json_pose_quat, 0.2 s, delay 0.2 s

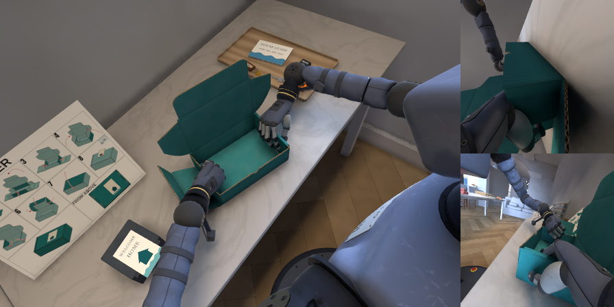R 470 -100 40, -46 32 -83, -2 93 37, 3, tips 19 36 123, 22 55 124, 4 53 123, -12 53 120, -29 62 109. L 541 133 39, 83 -4 -56, 5 100 0, 0, tips 19 -36 108, 20 -49 107, 6 -46 62, -10 -43 56, -22 -42 51. Base. Camera 88 238 811, 50 -22 -84, -58 -81 -13
{"right": {"position": [0.470, -0.100, 0.040], "rotation": [0.231, 0.055, -0.955, -0.179], "gripper": 0.003, "thumb": [0.019, 0.036, 0.123], "index": [0.022, 0.055, 0.124], "middle": [0.004, 0.053, 0.123], "ring": [-0.012, 0.053, 0.120], "little": [-0.029, 0.062, 0.109]}, "left": {"position": [0.541, 0.133, 0.039], "rotation": [0.470, 0.021, 0.883, -0.010], "gripper": 0.000, "thumb": [0.019, -0.036, 0.108], "index": [0.020, -0.049, 0.107], "middle": [0.006, -0.046, 0.062], "ring": [-0.010, -0.043, 0.056], "little": [-0.022, -0.042, 0.051]}, "base": [0.000, 0.000, 0.000]}

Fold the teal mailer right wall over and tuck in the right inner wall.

{"right": {"position": [0.465, -0.102, 0.016], "rotation": [0.252, 0.037, -0.949, -0.187], "gripper": 0.000, "thumb": [0.021, 0.071, 0.105], "index": [0.020, 0.036, 0.115], "middle": [0.004, 0.049, 0.120], "ring": [-0.012, 0.050, 0.119], "little": [-0.027, 0.060, 0.109]}, "left": {"position": [0.541, 0.133, 0.031], "rotation": [0.479, 0.022, 0.878, -0.012], "thumb": [0.021, -0.060, 0.090], "index": [0.024, -0.032, 0.092], "middle": [0.006, -0.045, 0.063], "ring": [-0.010, -0.043, 0.055], "little": [-0.021, -0.041, 0.052]}}
